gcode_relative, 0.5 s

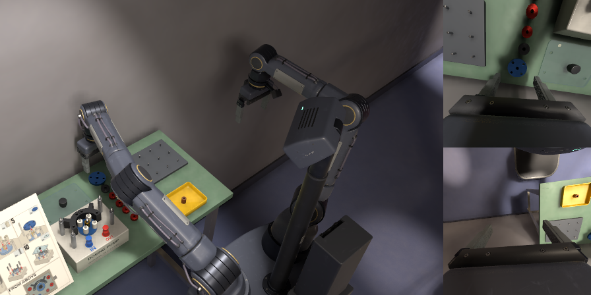R 396 -243 256, 0 0 -100, 0 100 0, 110. L 638 211 82, -1 0 -100, -11 99 0, 72. Base. Camera -464 889 1479, 46 -54 -71, -67 -73 12

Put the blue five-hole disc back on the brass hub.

T2 G91 G1 X-0.3 Y-0.2 Z-33.9 A-0.2 B-0.1 C-3.9 S71.8
